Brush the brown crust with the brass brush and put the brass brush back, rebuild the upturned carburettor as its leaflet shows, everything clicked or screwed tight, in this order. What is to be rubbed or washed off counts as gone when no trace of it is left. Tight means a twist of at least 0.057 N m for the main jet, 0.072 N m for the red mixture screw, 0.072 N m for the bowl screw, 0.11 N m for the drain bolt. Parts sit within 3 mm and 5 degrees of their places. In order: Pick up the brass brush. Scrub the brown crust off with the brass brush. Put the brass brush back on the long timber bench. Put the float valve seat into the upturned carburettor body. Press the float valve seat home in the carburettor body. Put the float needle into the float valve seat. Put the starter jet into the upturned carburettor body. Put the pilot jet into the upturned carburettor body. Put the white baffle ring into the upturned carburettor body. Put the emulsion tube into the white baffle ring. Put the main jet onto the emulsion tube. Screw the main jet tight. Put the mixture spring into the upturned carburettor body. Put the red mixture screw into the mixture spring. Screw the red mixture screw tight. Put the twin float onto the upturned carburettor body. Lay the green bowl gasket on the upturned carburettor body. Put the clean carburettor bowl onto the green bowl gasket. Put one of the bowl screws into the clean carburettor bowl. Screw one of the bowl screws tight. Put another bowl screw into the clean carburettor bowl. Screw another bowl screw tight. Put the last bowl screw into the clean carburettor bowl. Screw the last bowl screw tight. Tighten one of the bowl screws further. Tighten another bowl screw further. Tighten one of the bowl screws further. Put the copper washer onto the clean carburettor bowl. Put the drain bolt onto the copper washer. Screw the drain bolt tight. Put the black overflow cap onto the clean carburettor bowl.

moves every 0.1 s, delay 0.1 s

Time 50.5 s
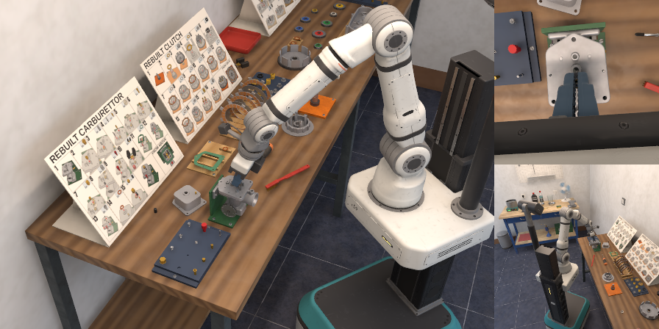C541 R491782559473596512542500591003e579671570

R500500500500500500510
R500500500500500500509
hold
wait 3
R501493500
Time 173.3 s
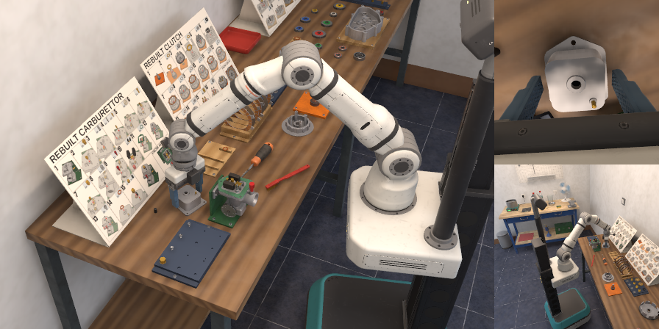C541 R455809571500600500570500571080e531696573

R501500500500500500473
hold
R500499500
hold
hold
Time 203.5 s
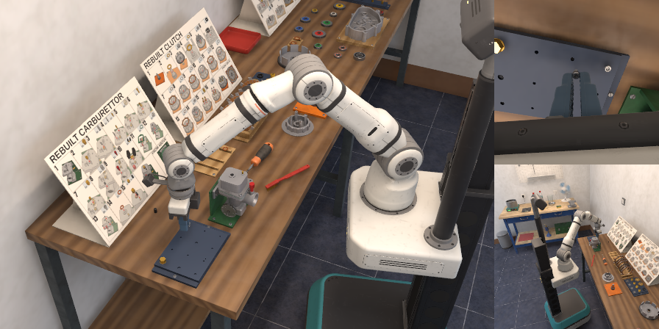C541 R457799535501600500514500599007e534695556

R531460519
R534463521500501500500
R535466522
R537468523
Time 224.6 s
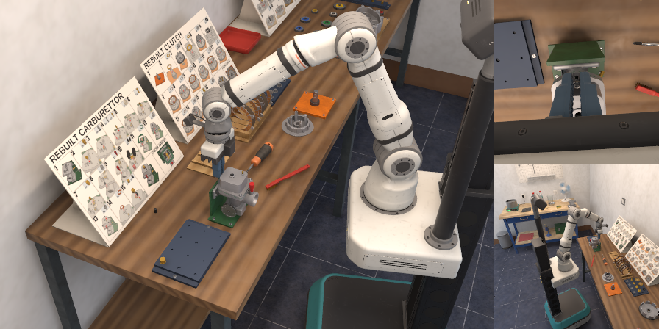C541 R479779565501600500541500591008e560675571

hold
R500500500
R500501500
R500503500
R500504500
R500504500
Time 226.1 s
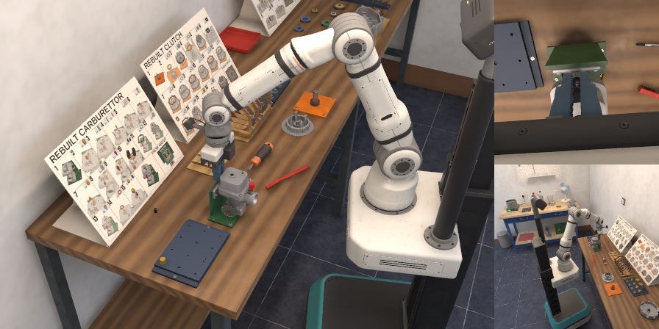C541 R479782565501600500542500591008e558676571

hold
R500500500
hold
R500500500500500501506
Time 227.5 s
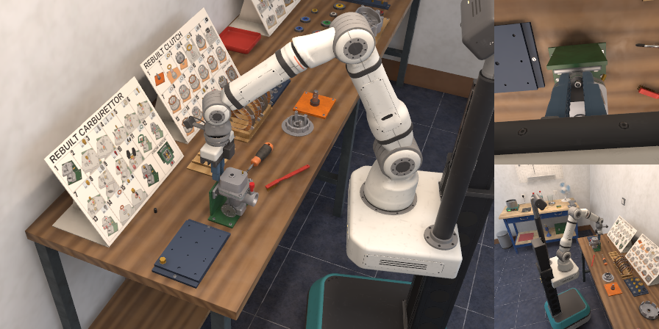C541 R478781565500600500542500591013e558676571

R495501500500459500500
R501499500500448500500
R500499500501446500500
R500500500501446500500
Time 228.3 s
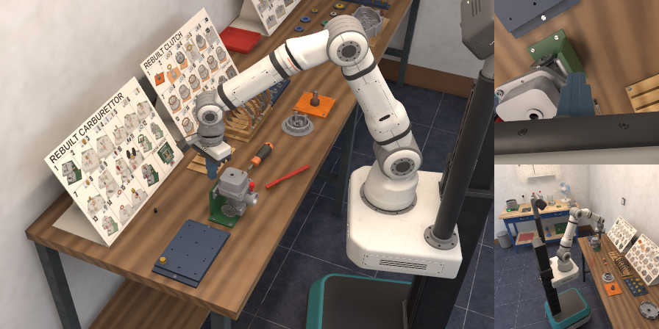C541 R474782564500600500425500566000e555678571

R503506499500487500500
R508506497
R511502497
R512499503
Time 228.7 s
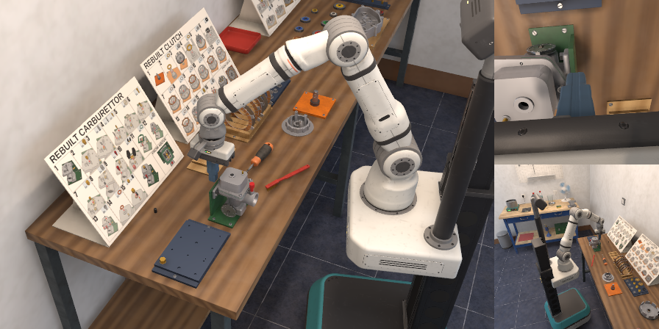C541 R476784564500600500409500541000e556677571

R511499511
R507499513
R500499508
R494499497
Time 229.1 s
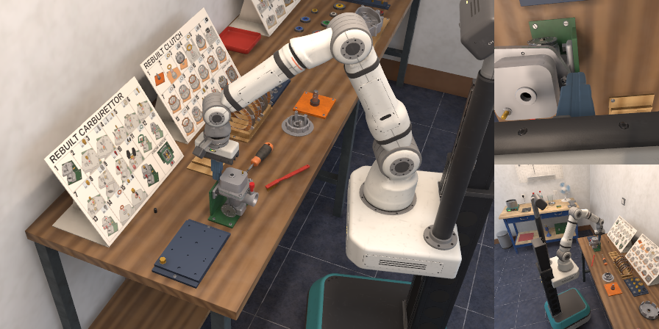C541 R478784567499600500409499541000e558676572

R492500488
R499500487
R507499493
R511499504
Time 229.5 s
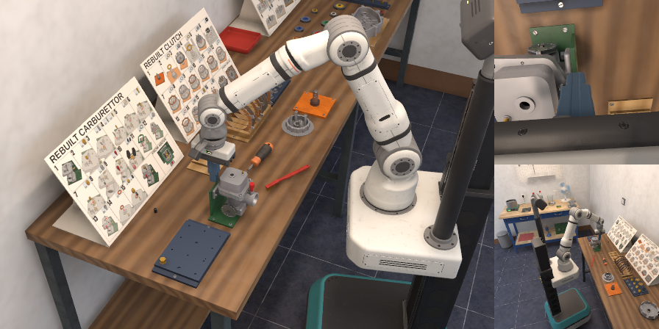C541 R476784564500600500409500541000e556677571

R511499512
R507499513
R500499508
R494499497
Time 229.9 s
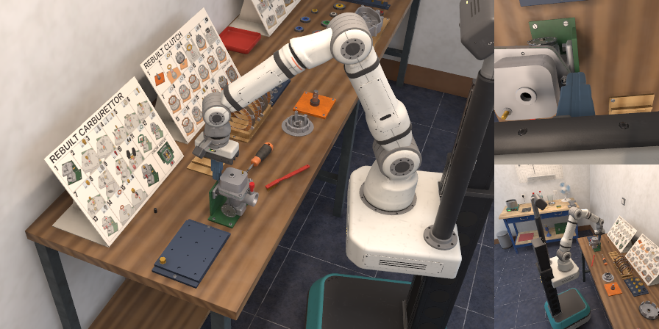C541 R478784567499600500409499541000e558676572

R492500488
R499500488
R508500493
R511499504
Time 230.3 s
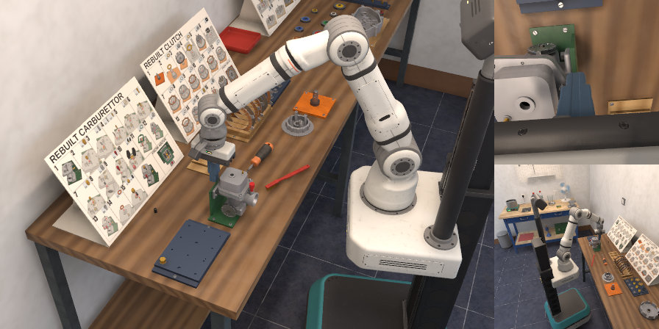C541 R476784564500600500409500541000e556677571

R511500512
R507500513
R500499508
R494499497
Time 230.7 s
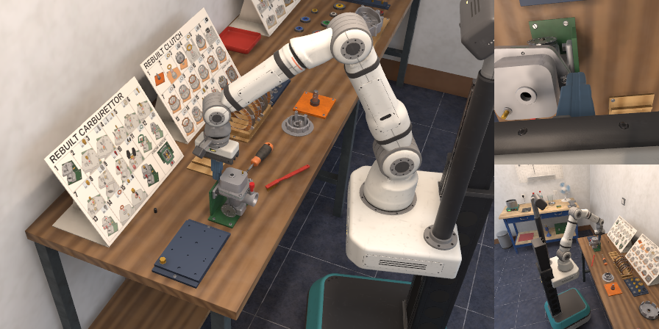C541 R478784567499600500409499541000e558676572

R492500488
R499500487
R507500493
R511499504
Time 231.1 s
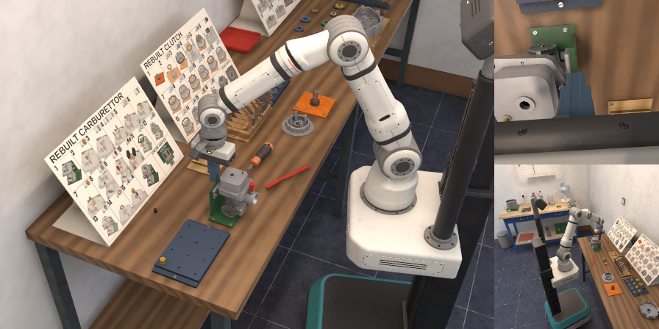C541 R476784564500600500409500541000e556677571

R511500512
R507500513
R500499508
R494499497
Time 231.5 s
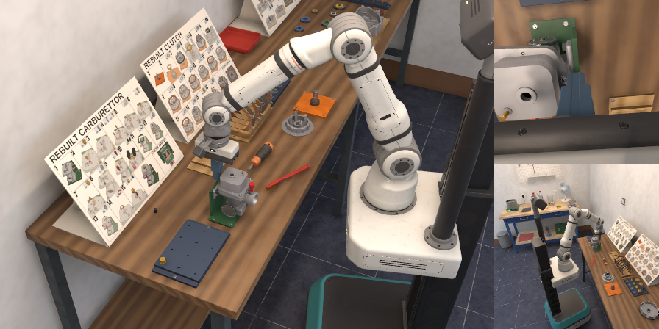C541 R478784567499600500409499541000e558676572

R492500488
R499501488
R507500493
R511499504
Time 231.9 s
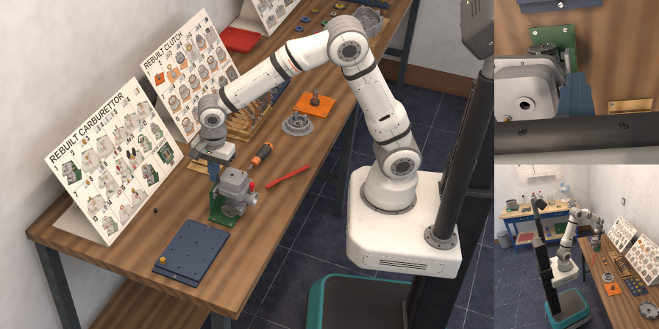C541 R476784564500600500409500541000e556677571

R511499512
R507499513
R500499509
R494499497
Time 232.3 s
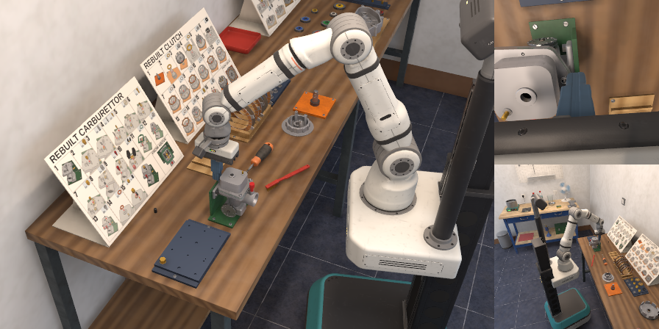C541 R478784567499600500409499541000e558676572

R492500488
R499500487
R508499493
R511499504
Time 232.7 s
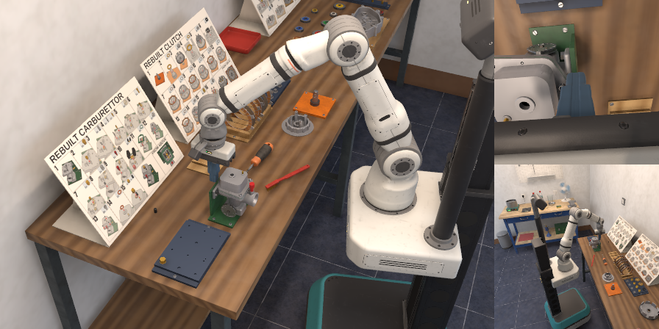C541 R476784564500600500409500541000e556677571

R511499512
R507499513
R500499509
R497499505
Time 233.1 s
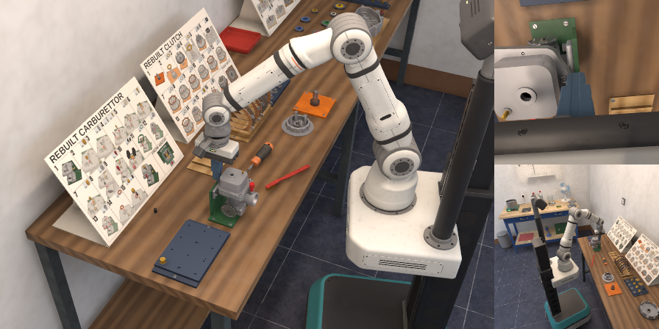C541 R478784567499600500409499541000e558676572

hold
hold
hold
R497500492
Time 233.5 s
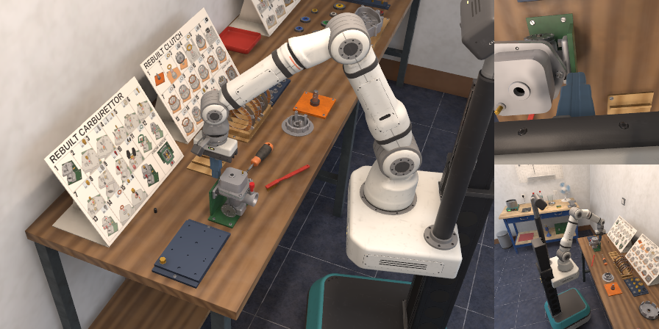C541 R477784568500600500409500541000e557677572

R494500485
R499500486
R507500493
R511499505
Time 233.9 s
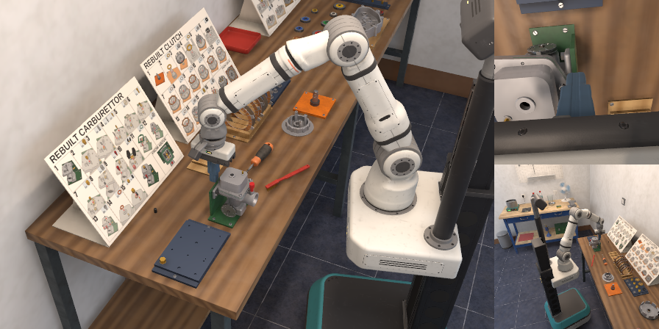C541 R476784564500600500409500541000e556677571

R511499512
R507499513
R500499508
R494499497
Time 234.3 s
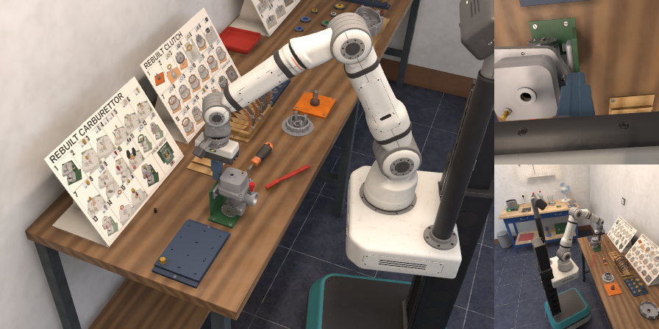C541 R478784567499600500409499541000e558676572

R492500488
R499500487
R508500493
R511499505
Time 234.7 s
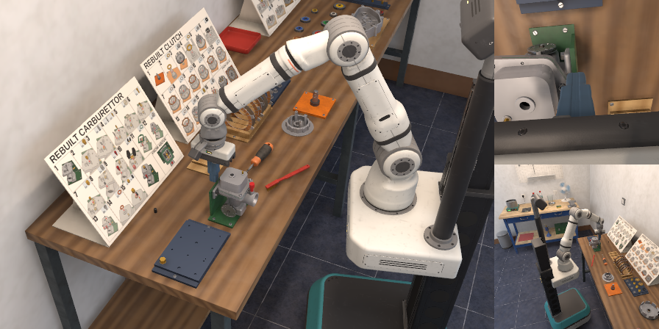C541 R476784564500600500409500541000e556677571

R511499512
R507499513
R500499508
R494499497
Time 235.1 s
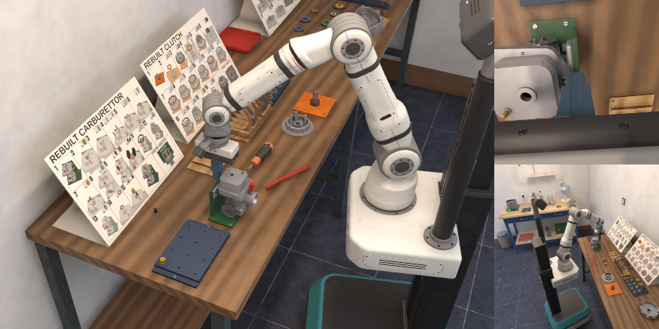C541 R478784567499600500409499541000e558676572

R492500488
R499500487
R508500493
R511500504
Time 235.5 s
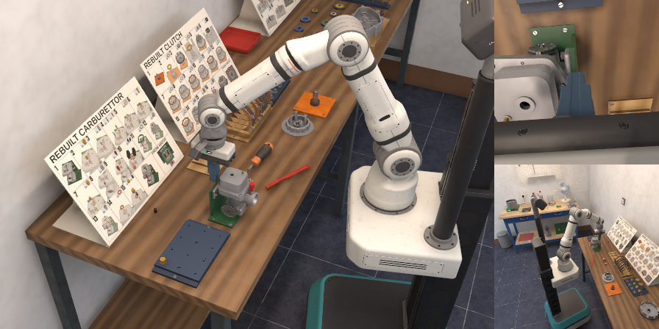C541 R476784564500600500409500541000e556677571

R511500512
R508500515
R500500510
R494500498
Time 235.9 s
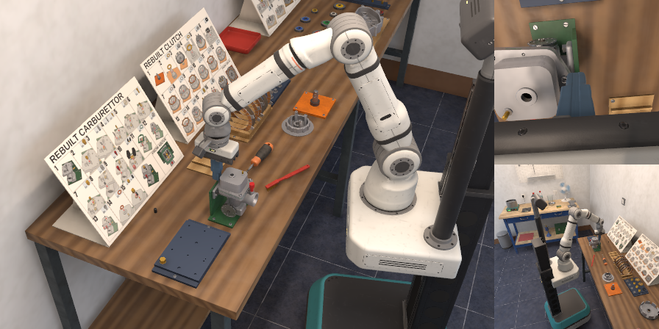C541 R478784567499600500409499541000e558676572

R492500488
R499500487
R508500493
R511499504
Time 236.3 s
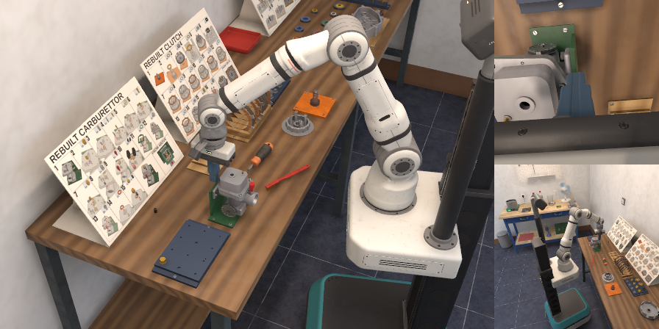C541 R476784564500600500409500541000e556677571

R511500512
R508500515
R502499512
R495496503
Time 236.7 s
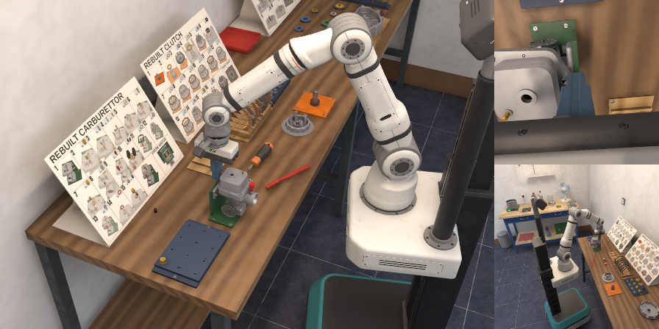C541 R478784566498600499409499541000e558676572

R492494496500503499500
R495495495500519499500
R499497498500537500500
R500499500500546500500
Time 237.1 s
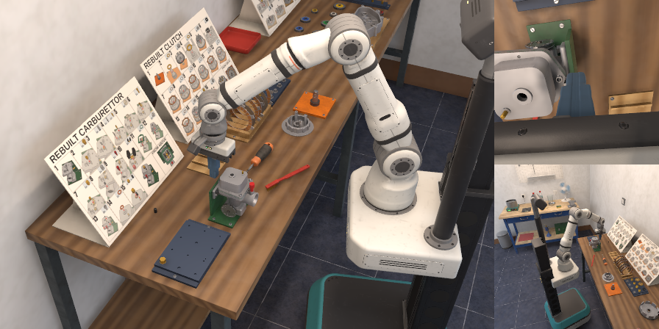C541 R476782566500600500414500551000e556677572

R500500500500547500500
R500500500500547500500
R500500500500547500515
R500499500499548500500
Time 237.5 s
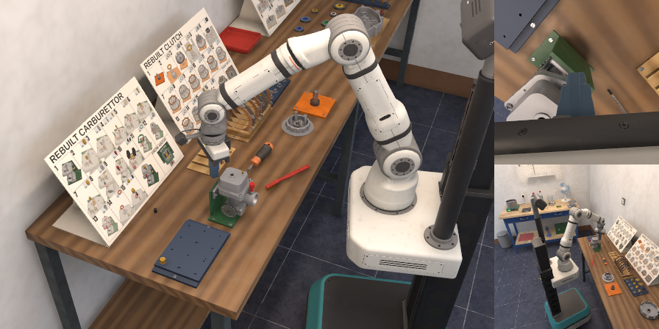C541 R476782566500600500465500594000e556677572

R501500500499545499500
R505500497499528495500
R510501494498510491500
R509502495498502493500
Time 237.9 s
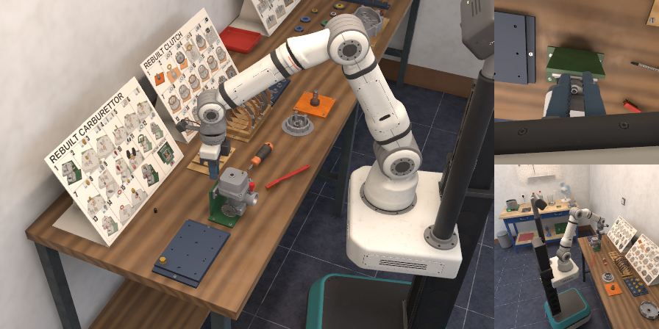C541 R476782566503600499522500597015e556677572

R505503498499500497500
R502504500
R500504500
R500503500
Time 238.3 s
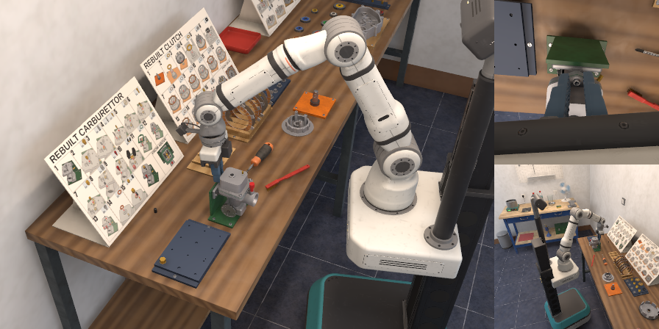C541 R479783564509600497524500597015e554678571

hold
hold
R500500500500500500485
hold
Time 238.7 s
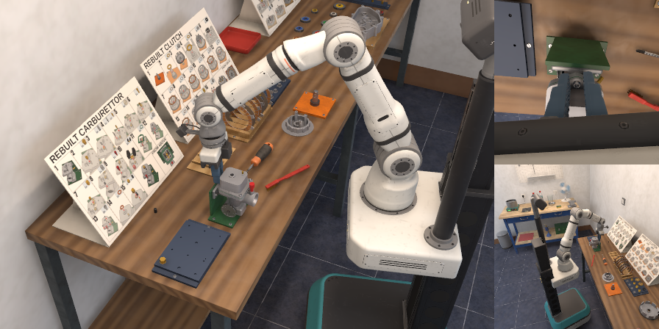C541 R479784564509600497524500597015e554678571

hold
hold
R500499500501501500500
R500499501500507500500
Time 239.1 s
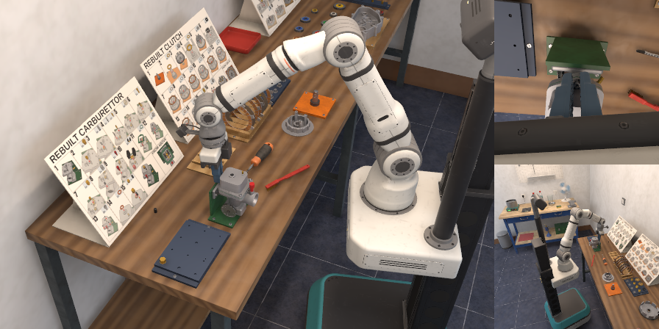C541 R479784564509600497524500597007e554679571

R500499501500513500500
R500499501500516500500
R501499501500516500500
R501499501500515500500
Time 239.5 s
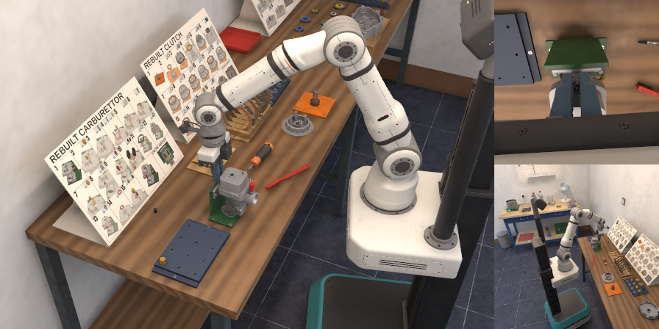C541 R479784565509600496541500591007e554678572

R501499501500514500500
hold
R500499500500503500500
hold
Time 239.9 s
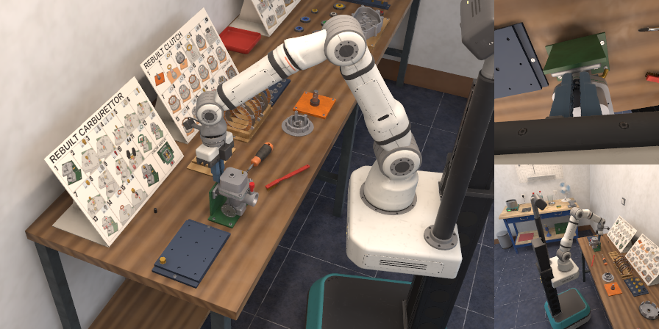C541 R479784565508600495554500584007e555678572

hold
R500499500500500500510
R500499500500500500507
hold
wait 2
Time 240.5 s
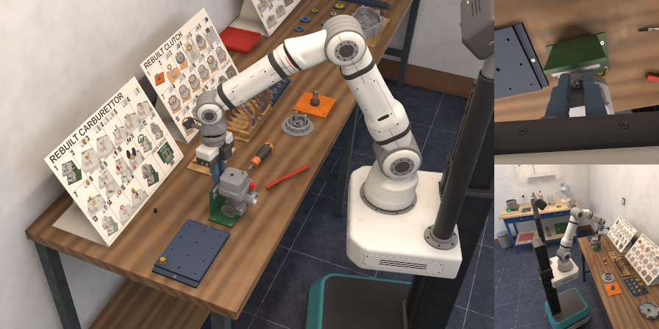C541 R479784565508600495555500584014e554678572

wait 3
R500493500
R500486500
R501479500
R502476499500501500500
R507477492501506501500
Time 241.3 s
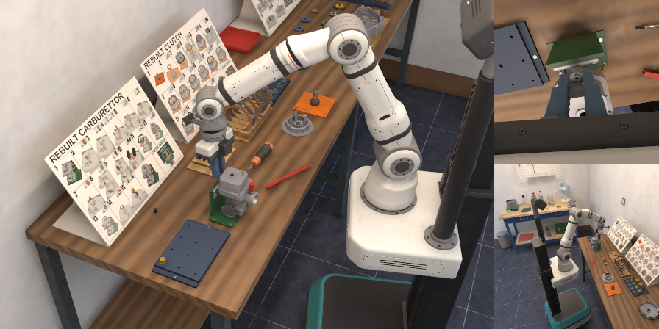C541 R479779565508600495554500584014e557677572

R515483484502511502500
R525490473503514503500
R530496467503514503500
R529503468502513503500
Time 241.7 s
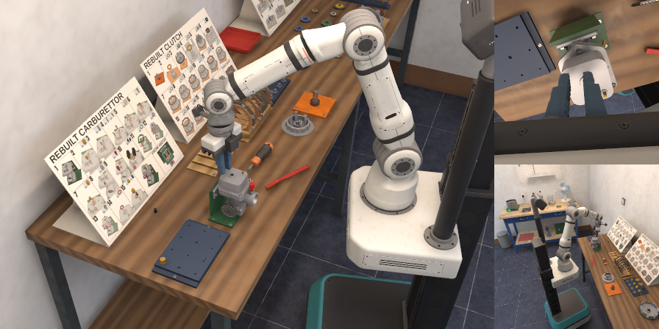C541 R485771559505600496565500576014e566673570

R523509474502512503500
R514517485502509502500
R506523494501506501500
R501522499
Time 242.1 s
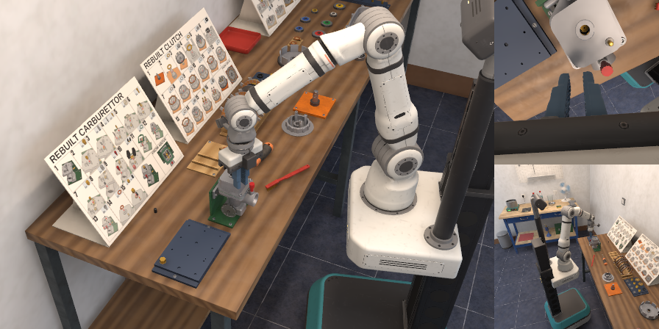C541 R495775548500600500577500564014e573671568

R500516500
R500511500
R500508500
hold
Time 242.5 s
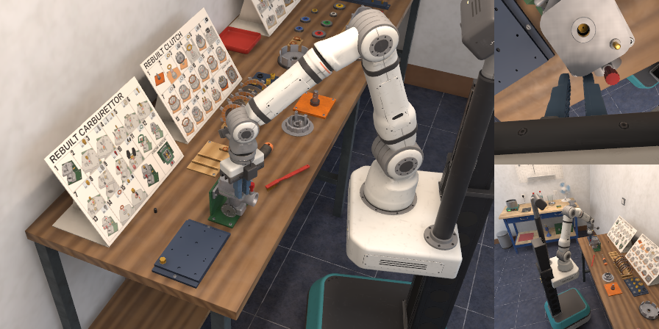C541 R495782548500600500579500562014e570672567

R500501500
R500500500500500500486
hold
hold
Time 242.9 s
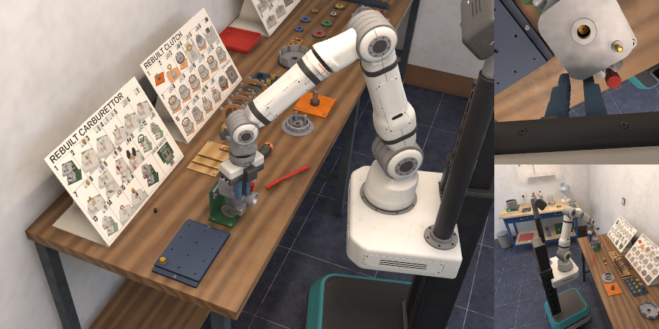C541 R495784548500600500579500562014e569672566

hold
hold
hold
R499499500500501500500
R499499500500508500500
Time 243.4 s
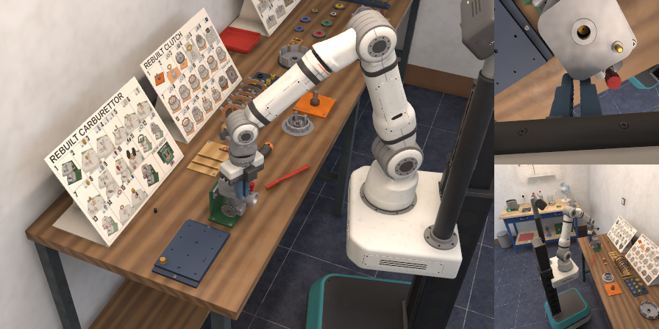C541 R495784548500600500579500562007e569672566

R499499499500516500500
R499499499500519501500
R499499499500519501500
R499499499500518500500
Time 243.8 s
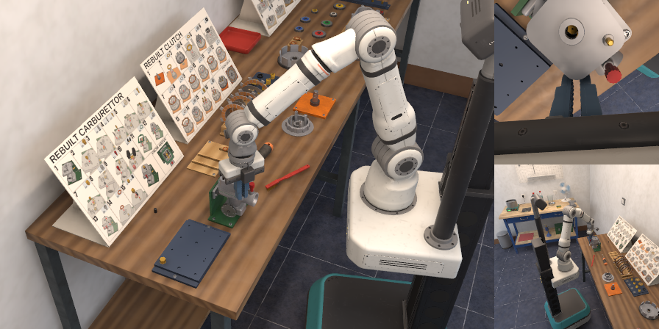C541 R495784547500600500590500544008e569672566

R499499500499516500500
R499499500499510500500
hold
hold
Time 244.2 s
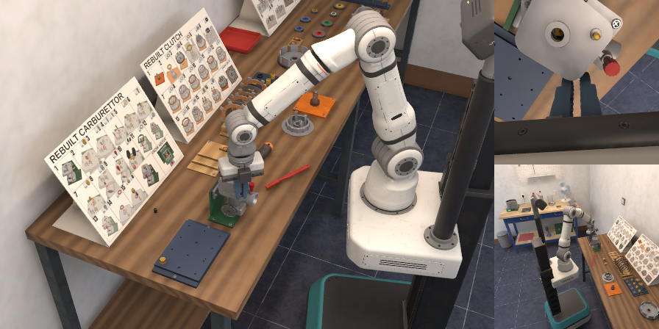C541 R494784547501600500597499526007e569672566

R500499500500502501500
R500499500500504501500
hold
hold
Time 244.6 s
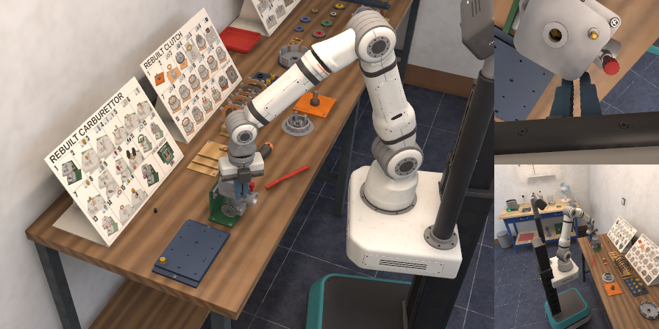C541 R494784547500600500597500523007e569672566

R500499500500505500500
R499499500500509500500
hold
hold
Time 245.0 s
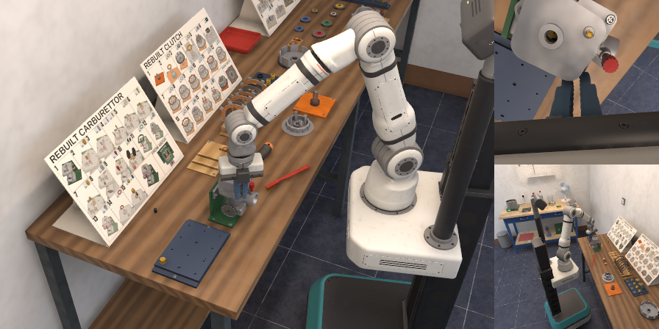C541 R494784547500600500599500515007e569672566

hold
R500500500500501500510
R500500500500500500508
hold
hold
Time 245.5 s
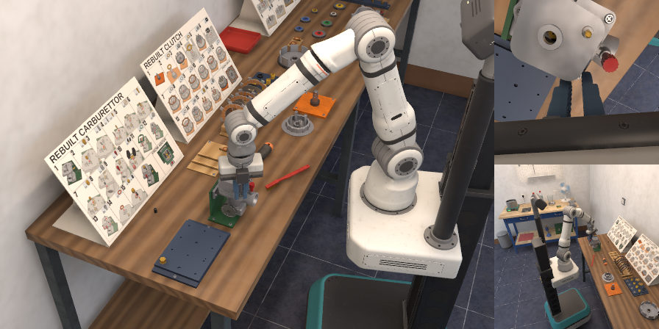C541 R494784547500600500599500514016e568672566

R501500500500497500500
R501500500500490500500
R501500500500484500500
R501500501500482500500
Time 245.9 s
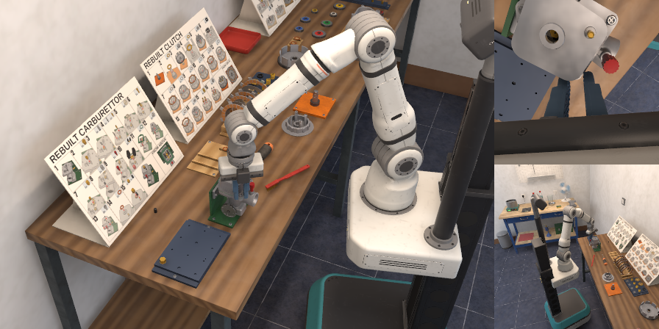C541 R494784547500600500598500521015e569672566

R501500501500482500500
R501500500500482500500
R501500500500482500500
R501500500500483500500
